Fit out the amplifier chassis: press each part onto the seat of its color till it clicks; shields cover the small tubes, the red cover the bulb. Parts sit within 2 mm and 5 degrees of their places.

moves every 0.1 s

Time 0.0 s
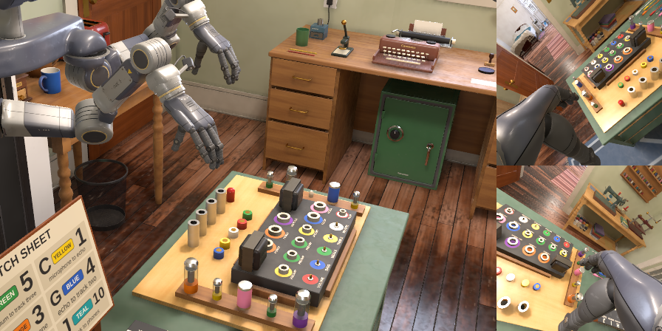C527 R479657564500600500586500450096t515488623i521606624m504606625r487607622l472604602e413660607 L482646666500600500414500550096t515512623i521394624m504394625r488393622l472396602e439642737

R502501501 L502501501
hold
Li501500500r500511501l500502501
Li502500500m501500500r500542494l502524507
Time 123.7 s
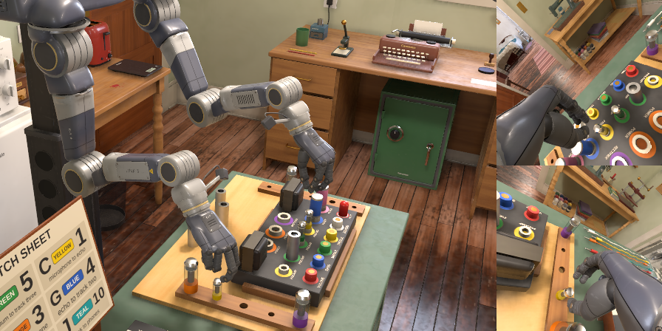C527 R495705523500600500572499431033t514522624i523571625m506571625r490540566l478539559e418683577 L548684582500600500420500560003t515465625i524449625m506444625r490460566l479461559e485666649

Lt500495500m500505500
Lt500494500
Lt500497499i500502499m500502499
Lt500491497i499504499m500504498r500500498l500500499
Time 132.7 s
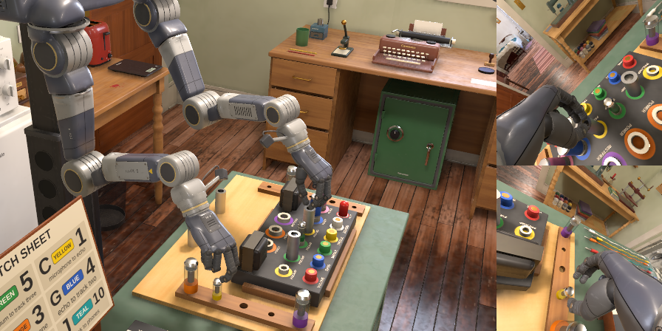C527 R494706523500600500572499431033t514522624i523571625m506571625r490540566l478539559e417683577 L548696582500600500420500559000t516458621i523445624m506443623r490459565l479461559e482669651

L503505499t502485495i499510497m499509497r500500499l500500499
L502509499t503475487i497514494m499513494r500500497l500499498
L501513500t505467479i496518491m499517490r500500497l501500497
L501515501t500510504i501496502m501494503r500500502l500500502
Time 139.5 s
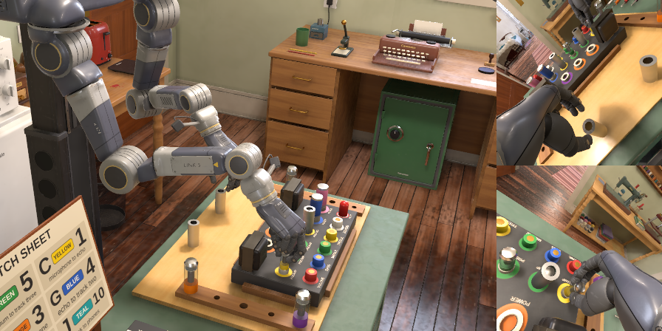C527 R531704539499600500587501451012t515532624i525558625m506561625r490543556l478542551e442675570 L493705618500600500420500559041t515481624i524425625m506425625r490460566l479461559e434681692

Rt502518494
Ri498490497m500491497
Rt501513496i499493498m499494498 L501503500
R503500499t500505499i499498499m500498499 L501506500
Rt500499500i500501500m500501500 L500511500
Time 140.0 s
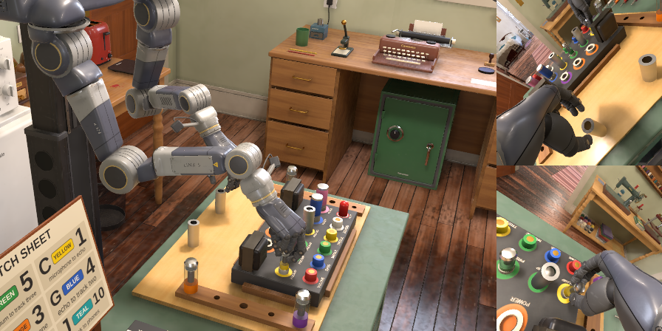C527 R532704539500600500587500451014t514531624i524559626m506561625r490543556l478542551e441675570 L493706618500600500420500559041t515481624i524425625m506425625r490460566l479461559e434681692

R503502499t500498500i500502500m500502500 L500517500
R503502499t500498500i500503500m500503500 L501521500t500495500i500503500m500504500
R503497499t500497499i500504499m500504499 L501518500t500494500i500504500m500505500
R502491499i500505500m500503500r500499502l500499501 L501513499t500494500i500504500m500505500
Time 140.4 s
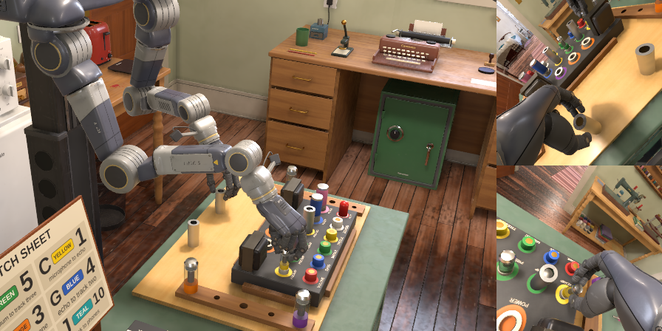C527 R532701538500600500587500451021t514528624i524563625m506565625r490543556l478542551e442675570 L492713618500600500420500559033t515477625i524428625m506429625r490460566l479461559e432680694

R497484498500499500500t500490500i500512500m500511500r500497503l501497503 L502508499t500495500i500504500m500505500
R490480497t501489500i500513500m500511500r500499505l500499504 L502505499t500496500i500504500m500505500
R476482494500498501500m500509500r500499503l500499503 Lt500496500i500504500m500505500
R464487491500497501500r500501504l500501504 Lt500495500i500504500m500505500
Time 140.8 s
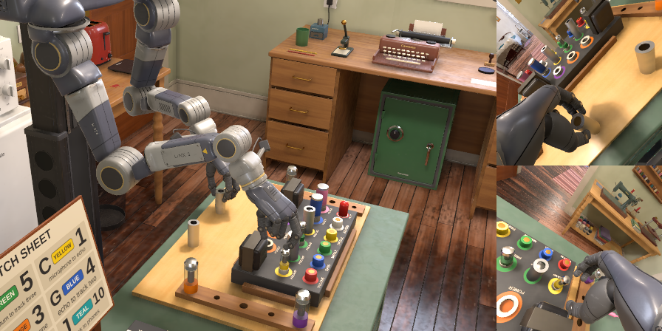C527 R523693537500600500588500453043t515517624i524576625m506576625r490541561l478540555e440676569 L492714618500600500420500559025t515473625i524433625m506434626r490460566l479461559e432680694

R457494490501497500500r500499505l501499504 L502495499t500501500i500504501m501500500
R455498490501497500500r500499505l501499504 L504487497t500499499i500499500m500501499
R455501490500496501500 L513478488t500492498i500501499m500504498
R455504490500496501500 L523473479t501486497i499503499m500506498r500500497l500500497
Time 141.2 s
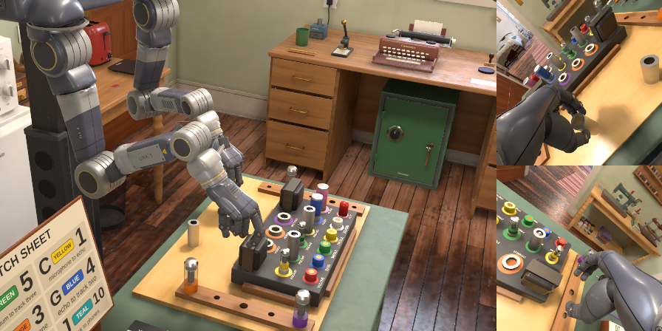C527 R502691533501600500591499458045t515517624i524577625m506577625r490540566l479539559e427681572 L495706614500600499420500559023t515472624i524434625m506434625r490460566l479461559e436681690

R455508490500497501500 L530473473t501484496i499507498m500508497l501500497
R457510489500497501500 L533476469
R463512491 L534478467m499509497r500500497l501499498
R471513493501498500500 L535479467l500500498
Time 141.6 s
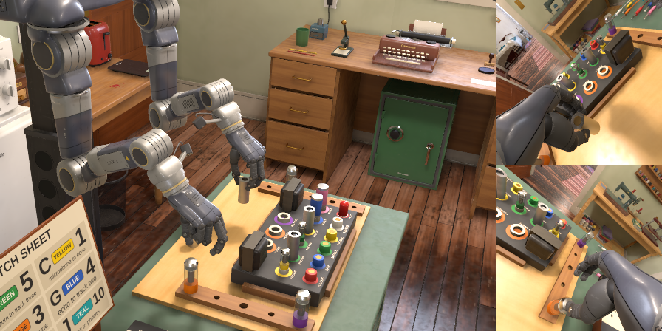C527 R483695530500600500592500462045t515517624i524577625m506577625r490540566l479539559e414683578 L509694601500600500420500559022t515471624i524434625m506435625r491460562l479460556e454683673

R482512496 L536481466r500500497l500500498
R492511498500499501500 L536483465r499500497l500500498
L537485465
R502504499 L537486465r500499497l500499498
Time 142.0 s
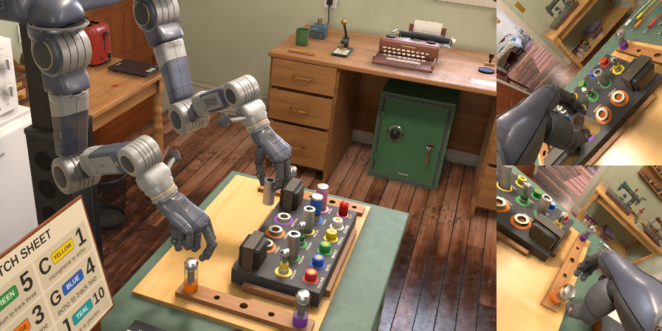C527 R479697529500600500593500463045t515517624i524577625m506577625r490540566l479539559e410683581 L525686586499600500420499559022t515471624i524434625m506435625r490460559l479460553e472677658

L538488464
L538491463
L534497467r499499499l500499499
L529503472
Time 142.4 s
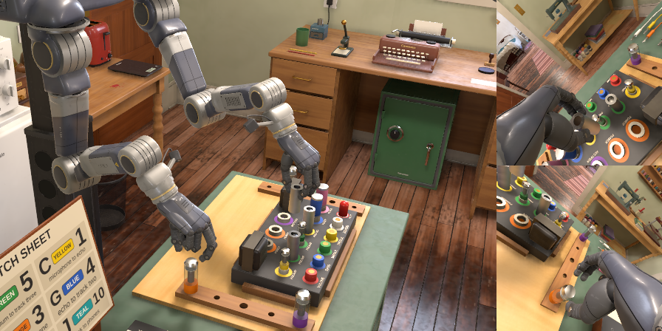C527 R480698529500600500593500463045t515517624i524577625m506577625r490540566l479539559e410683581 L538682572499600501420499559022t515471624i524434625m506435625r490459557l478459552e484665645

L520508481
L511511490r500498499
L506508496
hold
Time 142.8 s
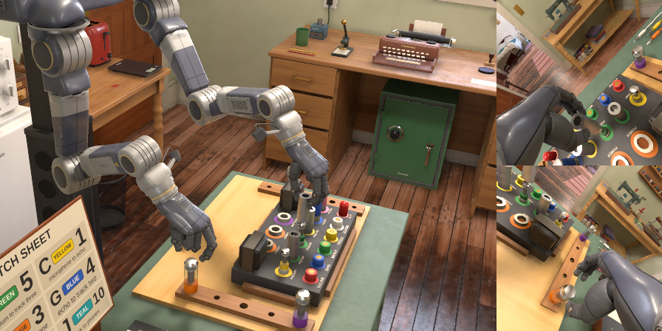C527 R480698529500600500593500463045t515517624i524577625m506577625r490540566l479539559e410683581 L543685567500600500420500559022t515471624i524434625m506435625r490457556l478459551e486662642

hold
L503503499
hold
hold
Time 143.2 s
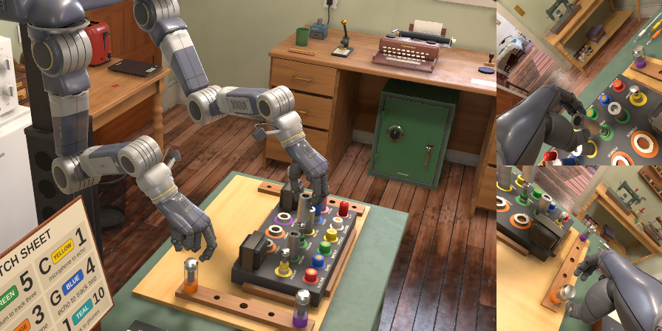C527 R480698529500600500593500463045t515517624i524577625m506577625r490540566l479539559e410683581 L543685567500600500420500559022t515471624i524434625m506435625r490457556l478459551e486662642

L502504499
L502507498
L503510498
L503513498
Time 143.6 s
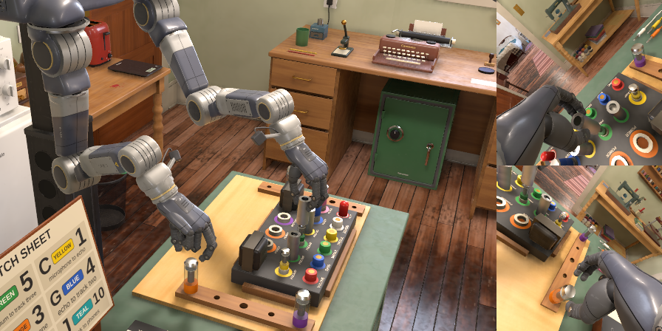C527 R480698529500600500593500463045t515517624i524577625m506577625r490540566l479539559e410683581 L543687567500600500420500559022t515471624i524434625m506435625r490457556l478459551e485663642

L503516499
L503518499
L503520498
L503520498
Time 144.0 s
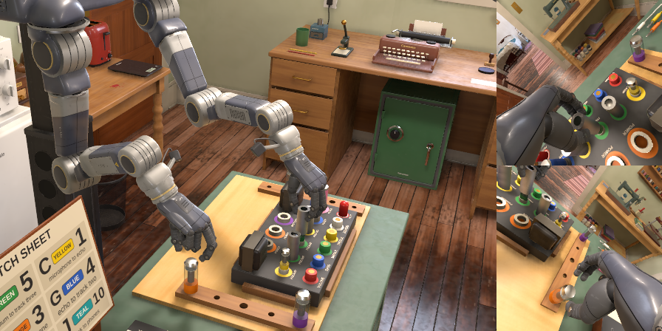C527 R480698529500600500593500463045t515517624i524577625m506577625r490540566l479539559e410683581 L543694567500600500420500559022t515471624i524434625m506435625r490457556l478459551e484664644

L503520498
L503519498
L503517498
L503514499
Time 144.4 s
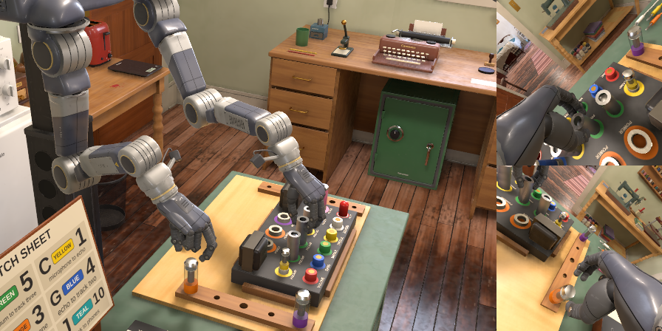C527 R480698529500600500593500463045t515517624i524577625m506577625r490540566l479539559e410683581 L543701567500600500420500559022t515471624i524434625m506435625r490457556l478459551e483665644

L503509499
hold
hold
L503504498
Lt500489497i499504499m500506498
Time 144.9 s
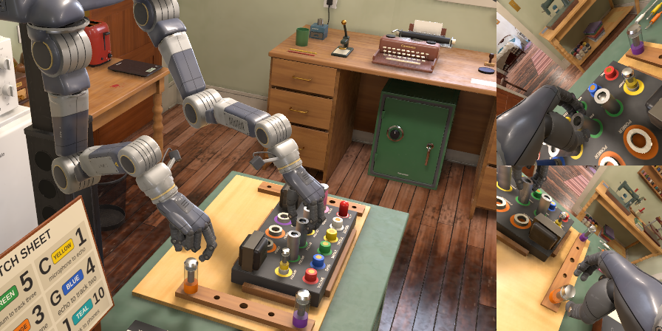C527 R479698529500600500593500463045t515517624i524577625m506577625r490540566l479539559e410683581 L543702567500600500420500559022t515471624i524434625m506435625r490457556l478459551e483666645

Lt500496499i500501499m500502499
L503503498t500501500i500499500m500499500
L503502498t500502500i500498500m500498500
L503501498t500503500i500497500m500497500
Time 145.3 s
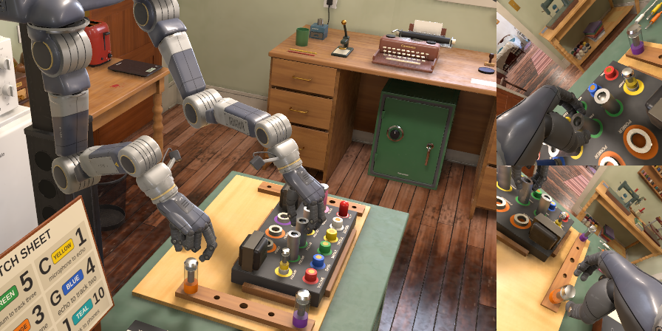C527 R480698529500600500593500463045t515517624i524577625m506577625r490540566l479539559e410683581 L543702567500600500420500559026t515474625i524433625m506433625r490457556l478459551e483666645

L503494498t500503500i500496500m500496500
L503486498t500503500i500498500
L503485499r500501502l500501504
L503489499t500494500i500502501m501505500r500503510l501502508
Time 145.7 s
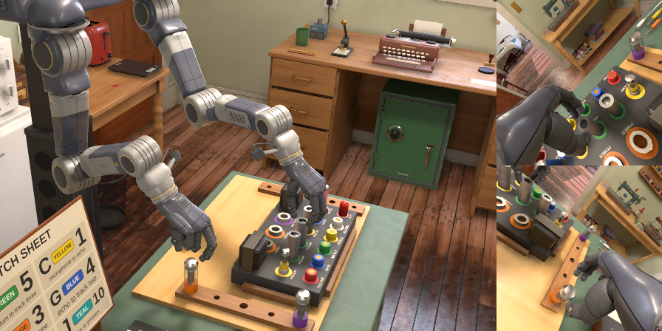C527 R480698529500600500593500463045t515517624i524577625m506577625r490540566l479539559e410683581 L543696567500600500420500559032t515477624i524430625m506430625r490457557l478459553e484665644

L502496499t500487500i500510501m501512500r500503510
L502501499i500511500m500512500
Lt501495499i500504499m500502499r500500502
L502504499t502481493i499510497m499509496r500500498l500500499
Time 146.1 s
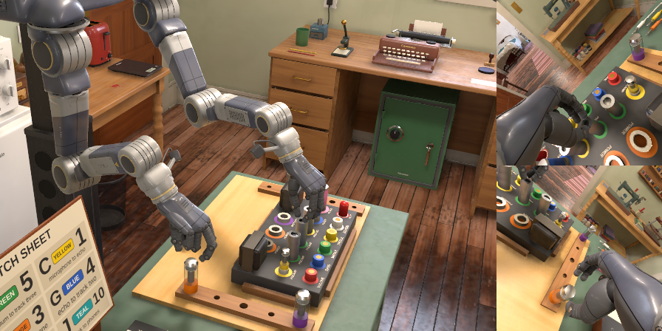C527 R480698529500600500593500463045t515517624i524577625m506577625r490540566l479539559e410683581 L543695568500600500420500559010t515464624i524439625m506440625r490460566l479461559e484665644

Lt501495498i500503499m500504499r500499500l500501500
L503505498t502482493i498511497m499511496r500500498l500500499
L502509499t504474485i497515493m499514492r500500497l501500497
L502513500t504470482i497517492m499515491r500500497
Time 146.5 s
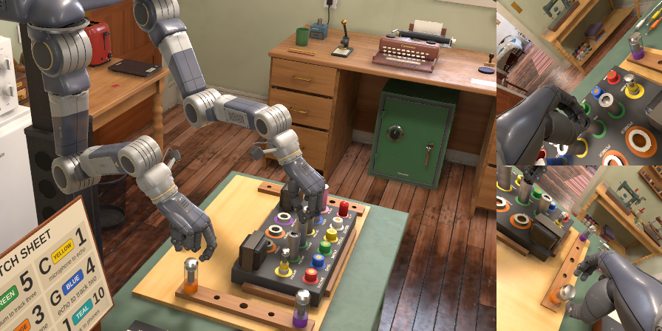C527 R479698529500600500593500463045t515517624i524577625m506577625r490540566l479539559e410683581 L542697567500600499420501559000t516451619i523446623m505451621r490460563l479461557e483665644

L501515501t499511504i501496502m501494503r500500502l500500502
L500519503t499511504i500496502m501493505r500500502l500500502
L500522503t498514505i500496503m501491505r500500502
L500525504i500496503r500500502l500500501
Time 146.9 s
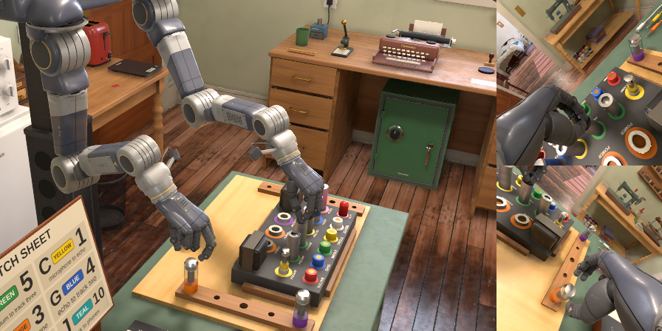C527 R479697529500600500593500463045t515517624i524577625m506577625r490540566l479539559e410683581 L542697567502600497420503559000t515457622i523447624m506448623r490460565l479461559e483666645

L501526504i500494502m500495502
Lt500501500i500496501m500498501r500500499l501500500
Lt501495499i500499500m500501500r500500497l501500497
Lt502492497i500501500m500504499
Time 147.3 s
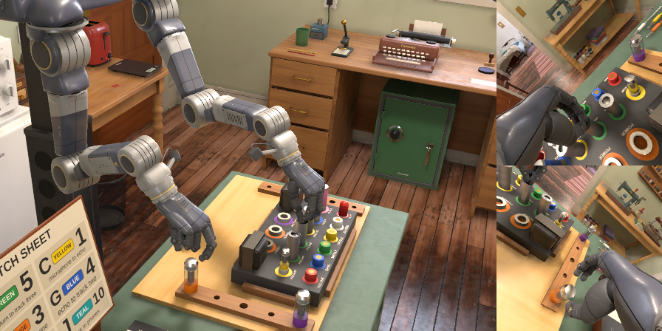C527 R479698529500600500593500463045t515517624i524577625m506577625r490540566l479539559e410683581 L543697567502600497420504559000t514457622i523448623m506447623r490460564l479461558e483666645

R502503499 L499523504t502488496i499503500m500505499r500500497
R502507499 L499517502t502490496i499502500m500504499r500500497l501500498
R502513499t500504500i499496500m500496500 L500510501t502491497i500501500m500503499l500500498
R502520500i499495500m500495500 L502501501t502497499i500499501m500500499r499500500l500500499
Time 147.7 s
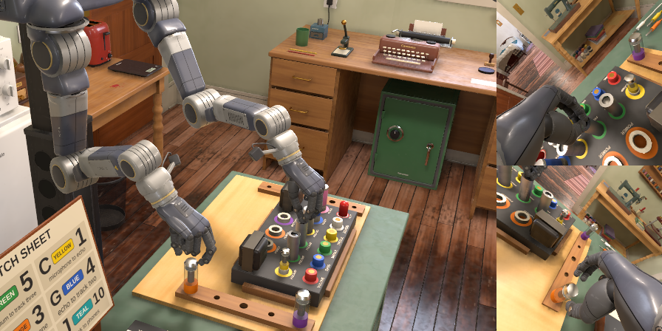C527 R479701529500600500593500463041t515518624i524575625m506575625r490540566l479539559e409684581 L542697568501600499420501559000t515455622i523447624m506448623r490460561l479461555e483666645

R501525500t500504500i500495500m500495500 L503493504t501506501i501495501m500495501r500500502l500500502
R501521500t500503500i500495500m500495500 L503488517501498500500t500520502i501485501m500484502r500501503l500501503
R500514500t500503500i500495500m500495500 L502489532501496500500t500527502i502482501m500477502r500500502l500500502
R501508500t500503500i500495500m500495500 L501494544500496500500t499522502i500482501r500500502l500500502
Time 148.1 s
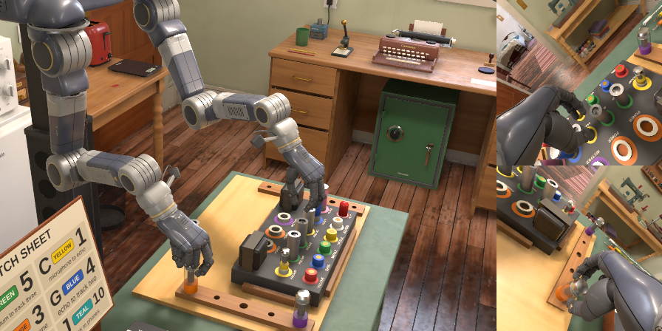C527 R479709529500600500593500463031t515522624i524568625m506568625r490540566l479539559e406683584 L542692578500600500417500556031t515476624i525431625m506429625r490461564l479461558e482668648

R502504500t500503500i500495500m500495500 L502497549500496500500
R502503500t499503500i500495500m500495500 L502500551500495501500r500500502l500500502
Rt499500500i500499500m500499500 L502501551501495501500t500501500r500499501
R502497500t500505499i500498499m500498499r500500499l500500499 L502502551501495500500r500499501
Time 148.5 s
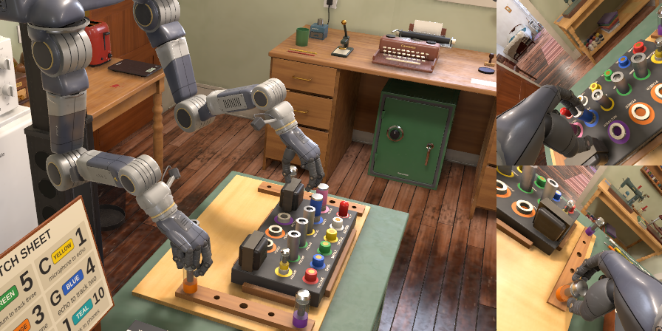C527 R479708529500600500593500463028t515522624i524565626m506565626r490540566l479539559e406683584 L542691601500600500413500550045t515483625i524423625m506423625r490460566l478461560e476676660

R502488500t501511498i499496499m500496498r500500497l500500498 L502503550501495500500
R505474502t502515497i499494498m500494497l501500497 L502505550501496501500
R509463505r500500497 L502506551500496501500
R516461511t501514497i499492498m500493498r500500497l501501497 L502507551500495500500
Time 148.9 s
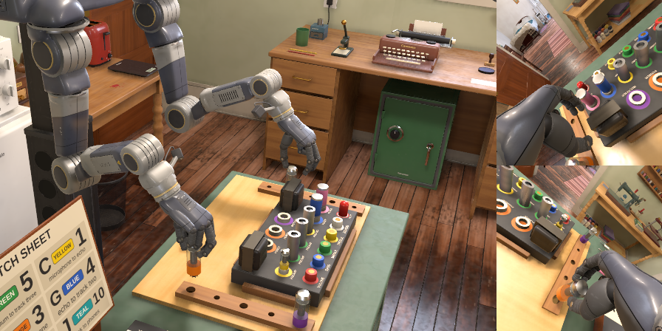C527 R482695531500600500593500463025t515524624i524565625m506565625r490540563l479539556e410683581 L542692625500600499410500543045t515483624i524423625m506423625r490460566l478461560e468680668

R523464516r500500497 L502509549501495500500
R529469521r500500497l500500498 L502511543501496500500
R533474524i499493498r500500497l500500498 L502512536500496500500
R536481526 L502512523
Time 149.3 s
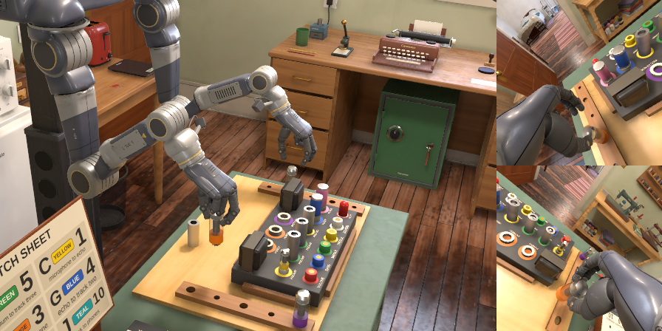C527 R494681541500600500593500463025t515524624i524565625m506565625r490540559l479539553e422682574 L542696643500600499407501538045t515483624i524423625m506423625r490460566l478461560e460682674

R538486528 L502511512501499501500
R540491529t502514497r500501498l500501498 L503507504501499501500
R541496529 L503504501
R540502529
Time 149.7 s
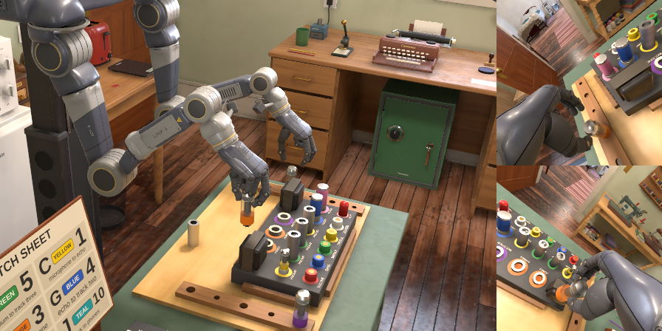C527 R509677552499600500593501463025t515524624i524565625m506565625r490541557l479540552e434679572 L543697645500600500407500537045t515483624i524423625m506423625r490460566l478461560e459683674

R537508528r499501499l500501499
R529515521 L501502499
R519522513
R510528505r500502499l500501500
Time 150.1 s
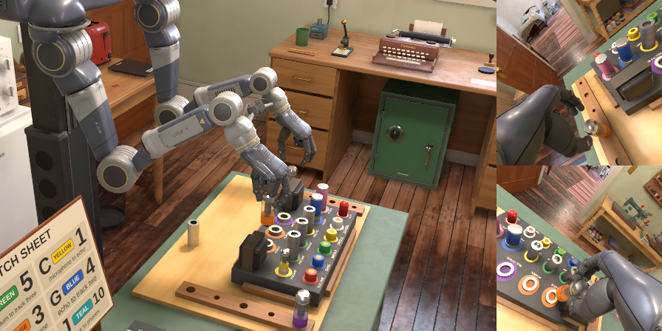C527 R522684562499600500593501463025t516524624i524565625m506565625r490542556l478541551e438677573 L543697645500600500407500537045t515483624i524423625m506423625r490460566l478461560e458683674

R504531501
R502525499
R502516499
R502509499
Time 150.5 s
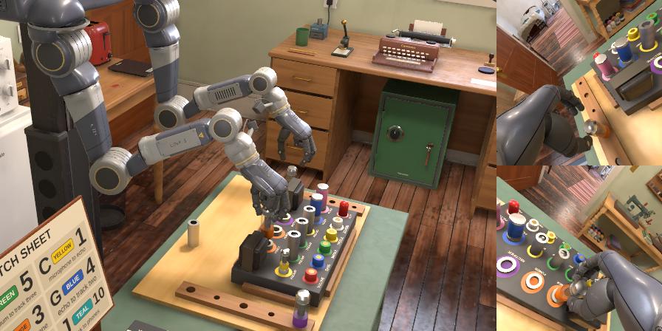C527 R522693562500600500593500463025t516524624i524565625m506565625r490543556l478542551e434679574 L542697645500600500407500537045t515483624i524423625m506423625r490460566l478461560e458683674

hold
hold
hold
R503505499500500501500
R505507498501500502500
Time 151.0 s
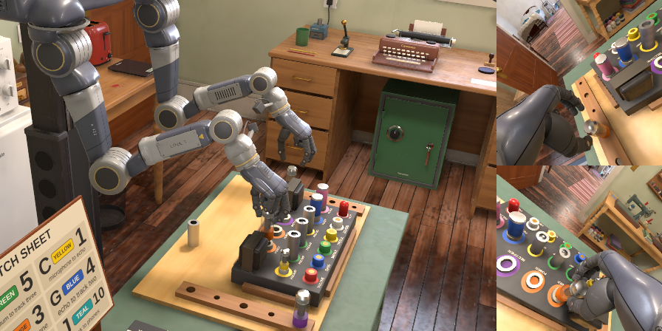C527 R522694562499600500593501463025t516524624i524565625m506565625r490543556l478542551e434679575 L542697645500600500407500537045t515483624i524423625m506423625r490460566l478461560e458683674

R504510498
R503512499500500501500
R502511499
R502508499
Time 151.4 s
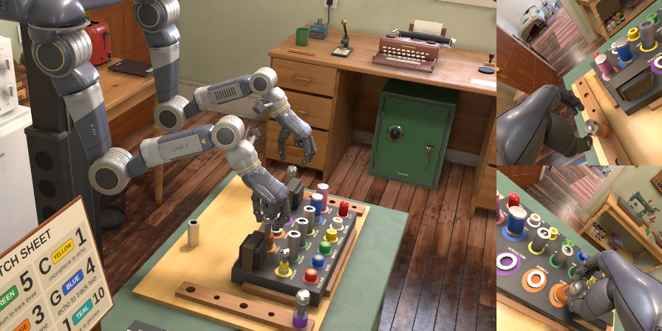C527 R522697562498600501593502463025t516524624i524565625m506565625r490543556l478542551e433679575 L543697645500600500407500537045t515483624i524423625m506423625r490460566l478461560e458683674

hold
hold
hold
R502507499t503524492i498488496m499488495r500500501l501499501
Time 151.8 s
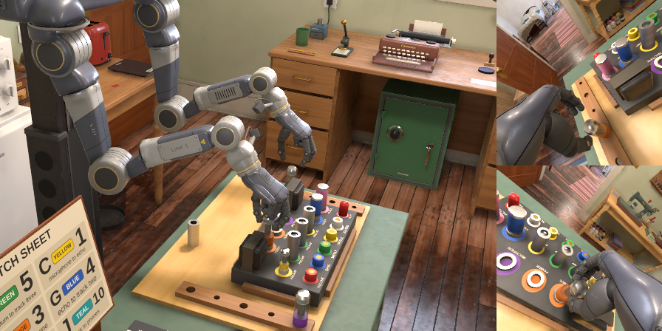C527 R523697562498600501593502463025t516524624i524565625m506564625r490543556l478542551e433679575 L542697645500600500407500537045t515483624i524423625m506423625r490460566l478461560e458683674

R501510500t504537485i497482494m499482492
R499513500t505540483i497480493m499481491
R499517500t505540483m499480491
R499519499i497479492r500500499l500501499
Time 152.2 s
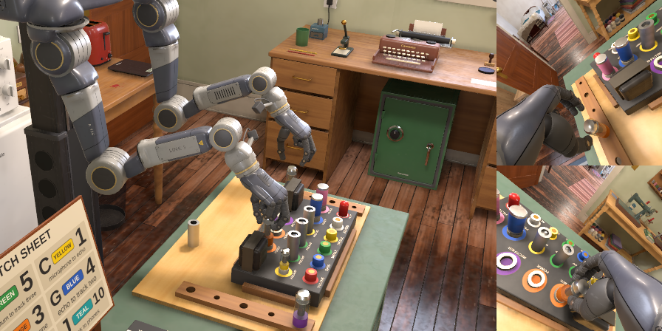C527 R522698562500600500593500463022t516526624i524564625m505564625r490543557l478541552e432679575 L542697645500600500407500537045t515483624i524423625m506423625r490460566l478461560e459682674

R499521499t504539483
R499521499
hold
hold
R501513499t503532487i495484494m501484493
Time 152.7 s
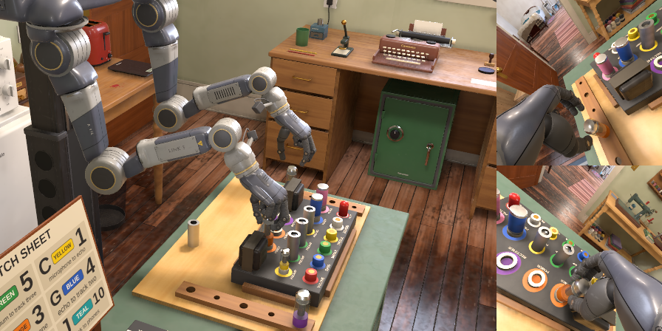C527 R522698562500600500593500463021t516527623i526563625m504564625r490543556l478542551e432680575 L542697645500600500407500537045t515483624i524423625m506423625r490460566l478461560e459682674

R502506498t502528490i496486495m502486494
R503502498t502525492i497487496m502487495
R503498498t502523494i498489497m501489496
R502498499t501522494i497490497m500490496
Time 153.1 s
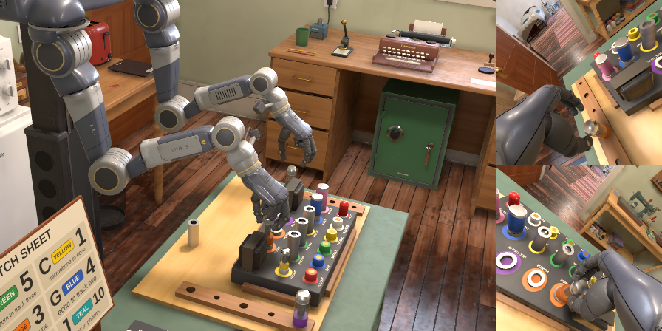C527 R522698562497600501593503463023t516525624i525564625m506564625r490543556l478542551e433679575 L543698645500600500407500537045t515483624i524423625m506423625r490460566l478461560e459683674

Rt501520494i497491497
R503499499t501519494m500490496
hold
Rt500514496i499493498m500493497
Rt500505499i500498499m500498499
R503500499t500499500i500501500m500501500
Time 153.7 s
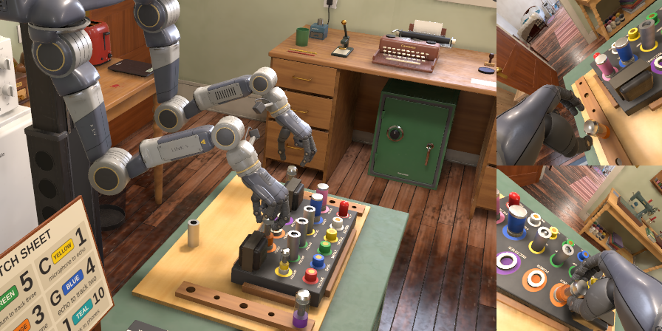C527 R522698562498600501593502463025t516524624i525565625m506565626r490543556l478542551e433679575 L543697645500600500407500537045t515483624i524423625m506423625r490460566l478461560e458683674

R503501499t500498500i500502500m500502500
R502501499t500498500i500504500m500504500
R502497499t500497500i500505500m500505500
R501489499t500494500i499509500m500509500r500498504l500498503
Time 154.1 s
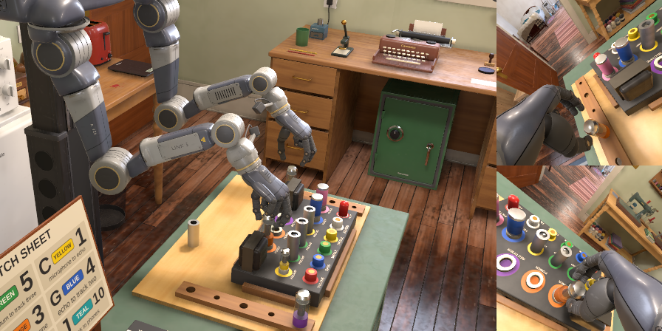C527 R523695562498600501593502463034t516520624i525570625m506569626r490543556l478542551e434679574 L542697645500600500407500537045t515483624i524423625m506423625r490460566l478461560e458683674

R499478500500498500500t499495500r500499504
R495472502500497500500t499499500i499504500r500498507l501498506
R483478506500496500500m501501500l501500504
R470489510500495500500r500500504l500500502
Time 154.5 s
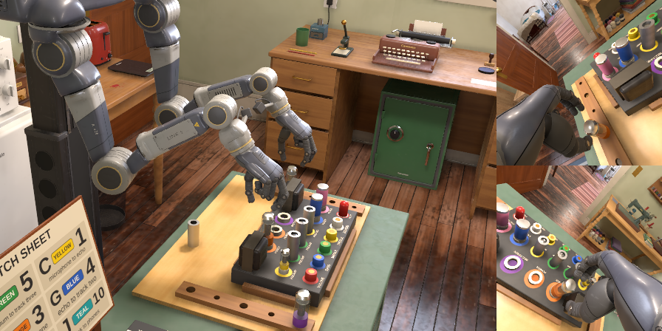C527 R516684564499600500595501468042t515518624i524575625m506575626r490540563l479540557e435678574 L543698645500600500407500537045t515483624i524423625m506423625r490460566l478461560e458683674

R461502513500494501500r500500502l500500502
R457511514500494500500r500500502
R457518514500494500500
R458522513500493500500r500500501l500500501
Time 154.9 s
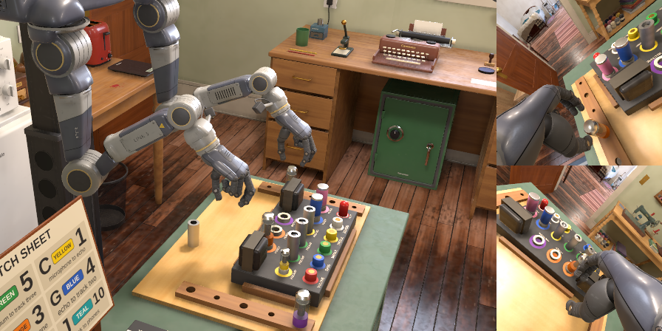C527 R497689571499600500597501477042t515518624i524575625m507575626r490540565l478540558e417683578 L542697645500600500407500537045t515483624i524423625m506423625r490460566l478461560e458683674

R460526512500493500500r500500501
R462528512500494500500
R468527510501495500500l501499501
R476526508500495500500
